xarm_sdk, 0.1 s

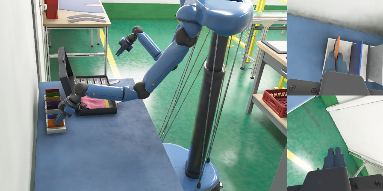R 522 -340 140, 57 0 -82, 82 0 57, 4. L 690 450 58, 53 22 -82, 39 -92 0, 6. Base. Camera 138 1868 1102, 7 -86 -50, -99 -12 8
right.set_servo_cartesian([522.0, -340.4, 140.1, 145.1, -0.1, 90.1])
right.set_gripper_position(40)
left.set_servo_cartesian([690.2, 450.4, 58.3, -180.0, -34.9, 23.0])
left.set_gripper_position(57)
base.move(0.0, 0.0, 0.0)

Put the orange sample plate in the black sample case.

right.set_servo_cartesian([522.0, -340.4, 140.2, 145.1, -0.2, 90.1])
right.set_gripper_position(65)
left.set_servo_cartesian([689.4, 453.4, 59.0, -180.0, -35.0, 23.0])
left.set_gripper_position(47)
base.move(-0.2, 0.0, 0.0)
